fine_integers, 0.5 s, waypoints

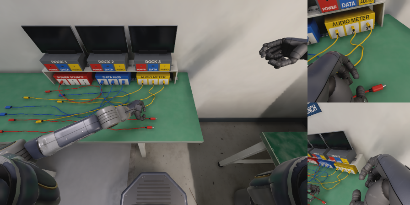R 480 -384 1142, -16 81 -56, 98 20 0, 11, tips 17 29 107, 18 66 108, 6 43 74, -10 40 66, -22 39 60. L 439 45 849, 1 -50 -86, -100 -2 0, 7, tips 18 -31 107, 18 -63 108, 6 -44 74, -10 -40 66, -22 -39 59. Base. Head 0 54. Camera 106 -1 1411, 59 0 -81, 0 -100 0
48026,-38419,114218,-14411,-17582,-7652,1096,1749,2867,10680,1792,6595,10751,601,4330,7427,-984,4024,6622,-2154,3893,5992,43914,4486,84937,19494,-19037,5216,693,1778,-3122,10661,1772,-6274,10792,645,-4357,7448,-989,-4009,6592,-2173,-3911,5938,0,0,0,15,9418

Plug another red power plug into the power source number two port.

48001,-38425,114234,-14418,-17590,-7644,1156,1750,2860,10681,1764,6532,10763,597,4334,7465,-963,4030,6636,-2125,3930,5988,43501,755,79903,19130,-19339,5099,705,1772,-3101,10672,1749,-6289,10797,641,-4357,7458,-988,-3994,6564,-2153,-3912,5941,1,-11,3,-12,9398
